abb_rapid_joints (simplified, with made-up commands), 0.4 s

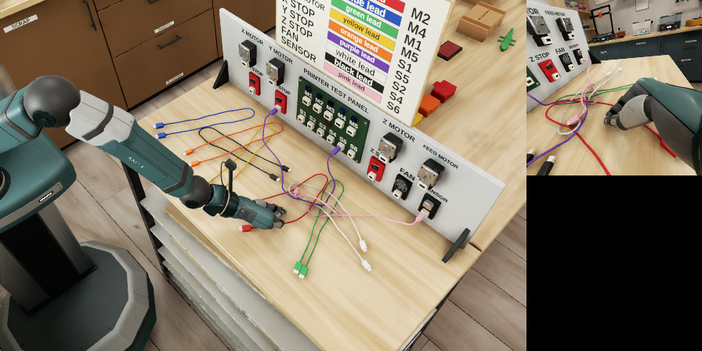R joints -43 50 94 -24 64, 563 519 14, 4 77 -63, 100 -5 0, 0, tips 15 39 125, 18 51 125, 7 43 72. Torso joints 610. Base. Camera 1023 33 1009, -45 42 -78, 69 73 -1
MoveAbsJ [-43.0,50.3,94.3,-24.3,63.9], v10, fine, tool0;
g_MoveTo 0.0;
Set_thumb [14.8,39.3,125.0];
Set_index [17.6,50.5,125.4];
Set_middle [6.6,43.3,71.7];
Set_torso [610.5];
Set_base [0.0,0.0,0.0];

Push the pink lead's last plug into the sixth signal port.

MoveAbsJ [-43.2,49.0,87.0,-4.8,49.1], v200, fine, tool0;
g_MoveTo 0.1;
Set_thumb [14.6,43.2,124.1];
Set_index [16.5,51.4,125.3];
Set_middle [6.6,43.3,72.7];
